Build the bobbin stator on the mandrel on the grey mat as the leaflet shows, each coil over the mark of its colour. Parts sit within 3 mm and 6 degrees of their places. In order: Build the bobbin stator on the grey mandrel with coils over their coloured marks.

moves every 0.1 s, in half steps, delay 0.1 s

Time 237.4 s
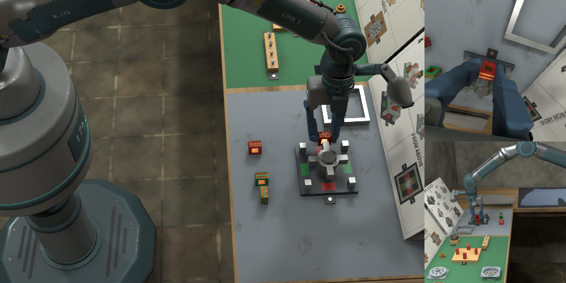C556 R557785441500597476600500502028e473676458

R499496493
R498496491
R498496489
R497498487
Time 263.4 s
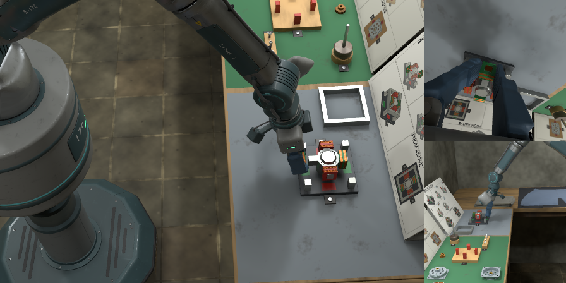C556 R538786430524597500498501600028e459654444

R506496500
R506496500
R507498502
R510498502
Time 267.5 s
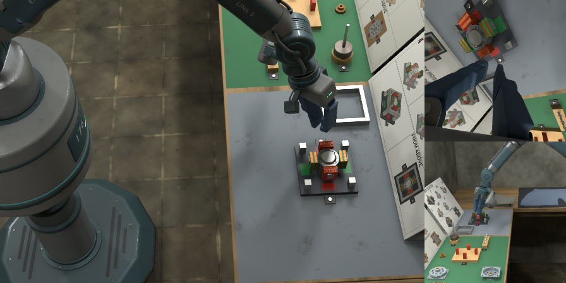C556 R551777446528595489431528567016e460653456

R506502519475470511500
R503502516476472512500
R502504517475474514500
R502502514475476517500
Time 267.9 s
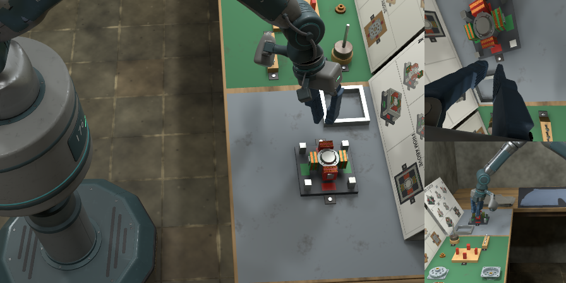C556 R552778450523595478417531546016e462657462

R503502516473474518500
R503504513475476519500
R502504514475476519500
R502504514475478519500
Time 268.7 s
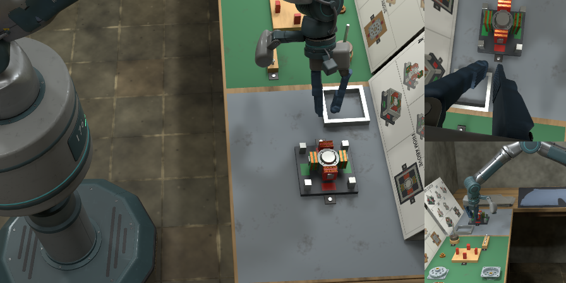C556 R554780455507587452401513508016e470672474

R500508513477482522500
R502510511483488517500
R504510510491492511500
hold
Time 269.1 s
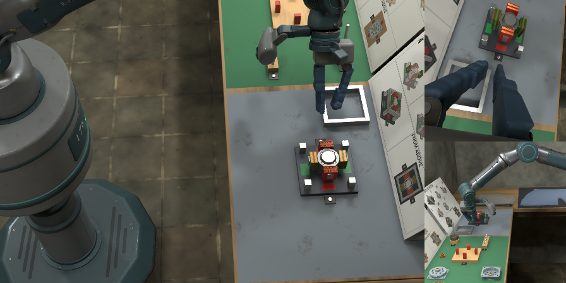C556 R555782458501582442400500498016e473681479

hold
R497496500
hold
hold
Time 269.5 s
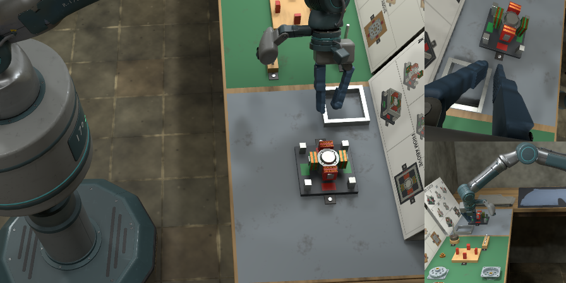C556 R555782458501581442400500497016e473681479

R499506498
R499516496499500498500
R499528496
R497534497
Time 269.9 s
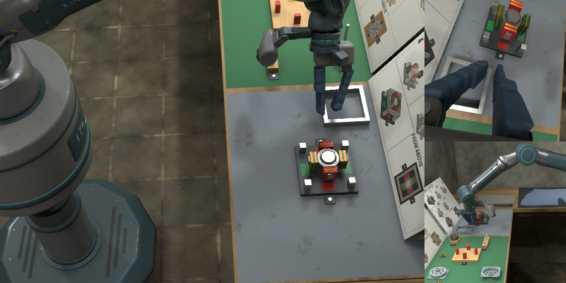C556 R555786458502581441400500498016e474684480

R499532498
R499526498
R499520498
R497514500
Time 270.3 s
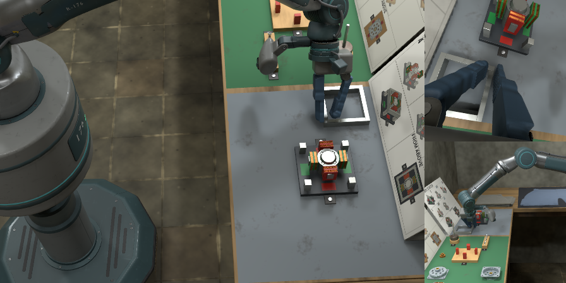C556 R555792458502581441400500497016e475688480

R500508500
R500504500
hold
R497502497
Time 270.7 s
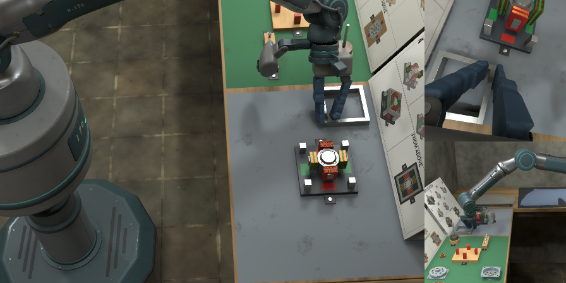C556 R556793458502581441400501497015e475689480

R497502497502500499485
hold
R497502497500500500500
hold
hold
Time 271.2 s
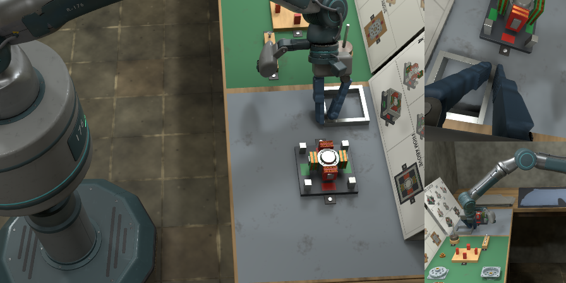C556 R556793458502581441400501497009e475689480

hold
R499494498
R497484497502500499500
R495460488505498496500
R492436478512498492500
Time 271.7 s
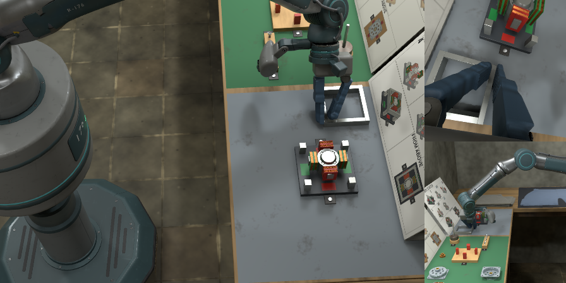C556 R556792458502581442400500497009e475686479

R487426464522496486500
R482432449532496482500
R477440430532496482500
R471444414527498485500
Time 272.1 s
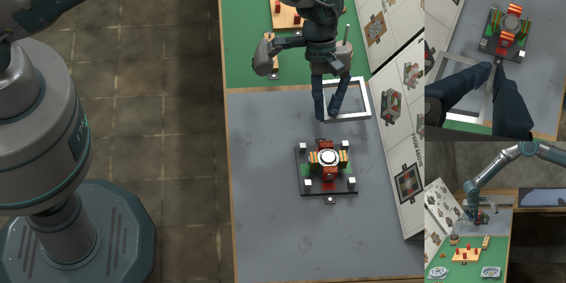C556 R553780450511589455401510494009e467664469

R465454401509500495500
R462464395493502504500
R465478401476504512500
R468488411471506515500
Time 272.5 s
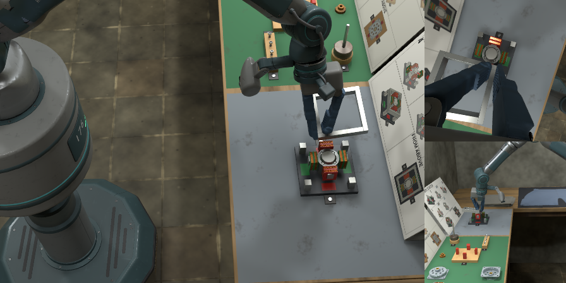C556 R546772430513590458401511494009e462656458

R471504427471506515500
R475514440477504510500
R484518463485502505500
R493514485
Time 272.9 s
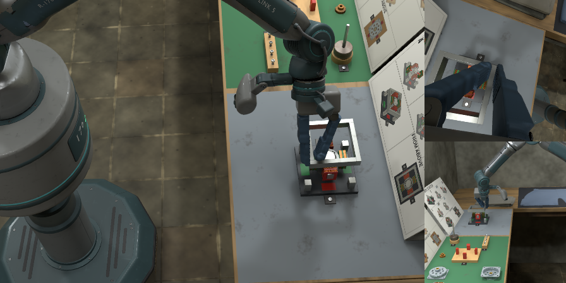C556 R541774416503582443400501497009e465661456

R498506501
hold
hold
hold
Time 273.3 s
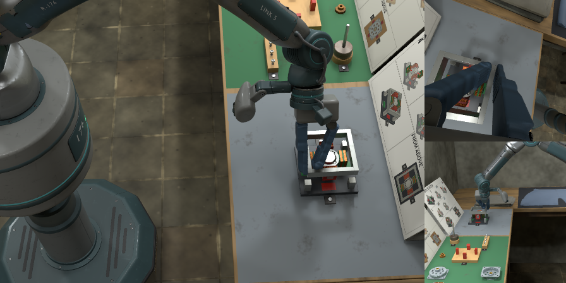C556 R541776415502581441400500497009e466662456

R498500501503502497500
R500504503
R500508503503500497500
R498508504503500497500
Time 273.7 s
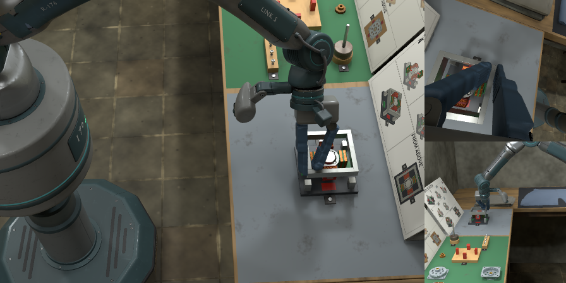C556 R541777415502581442400501498009e466663456

R497506503
R497506500
R498510501
R498512501
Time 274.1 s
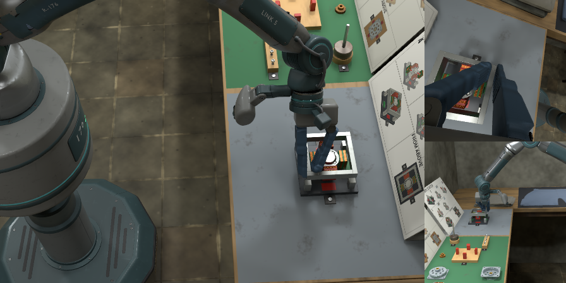C556 R541780415502582443400501498009e467664456

R498512501
R498508501
R498506501
R498502501
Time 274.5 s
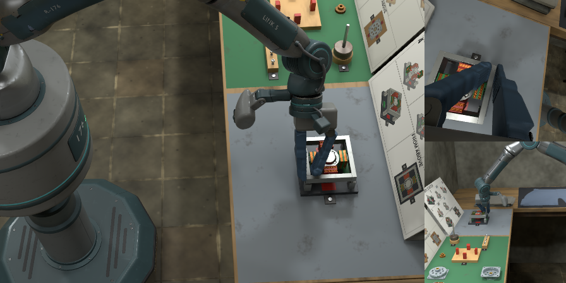C556 R541783416502582443400501498009e468666456

hold
hold
hold
R498498501500500500510
R498498501500500500505
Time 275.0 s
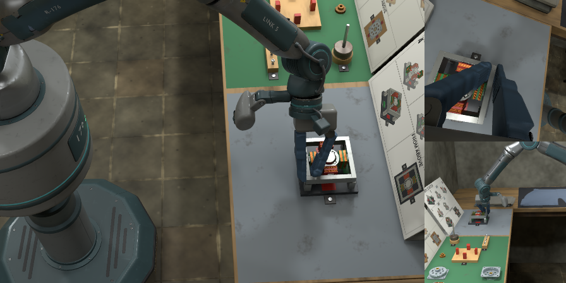C556 R541784415502582443400501498009e469667456

hold
hold
R496498501
R494496500
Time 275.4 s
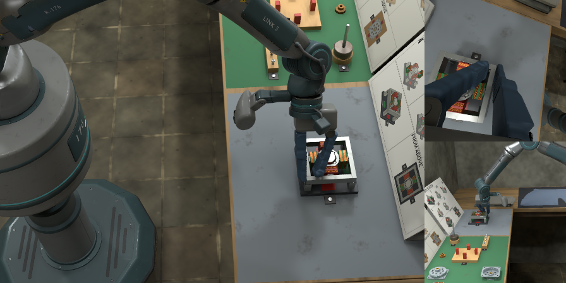C556 R541784416502582443400501498014e469667456

R494492500
R494488500
R497474503502500499500
R498452504505500496500
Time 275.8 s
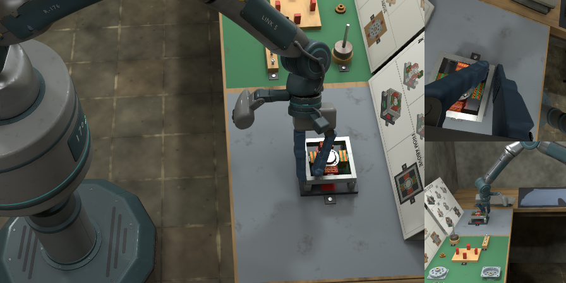C556 R540782416502582443400501498014e468665456

R499436508513498494526
R499432514525496489500
R500430521531496487500
R501422528534496487500
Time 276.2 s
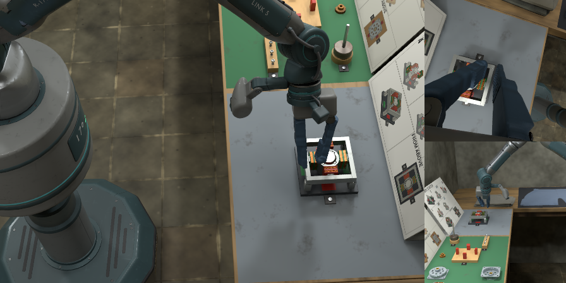C556 R540769418509589455400508496037e459653454

R500414540527498495500
R498408549517500504500
R496422556506502513500
R496444559496504517500
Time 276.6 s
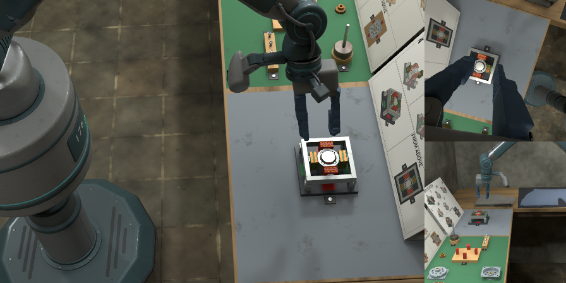C556 R540752427509594466400508497040e452644455

R495474549493502514500
R496492532495502510500
R496500514
hold
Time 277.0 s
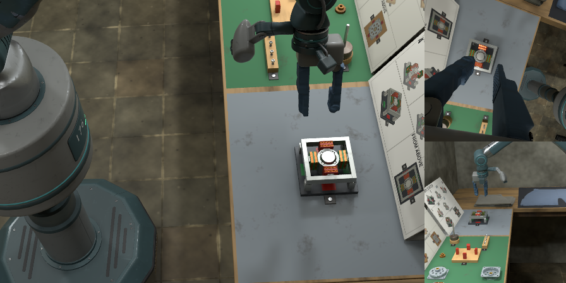C556 R540749434501593463400501498040e454646459

R498500501
hold
hold
hold
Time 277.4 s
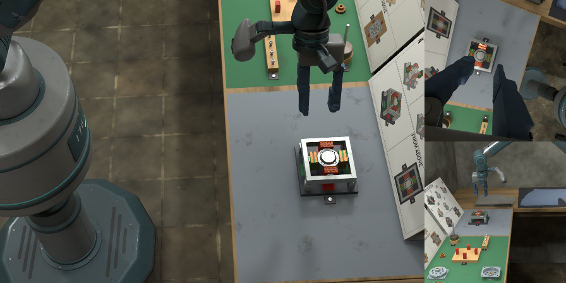C556 R540750434501593464400501498040e454646459

hold
hold
hold
hold
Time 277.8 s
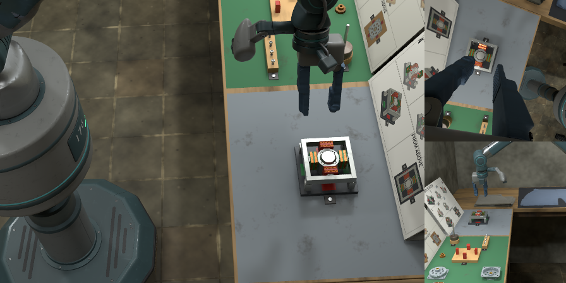C556 R540750434501593464400501498040e454646459

done
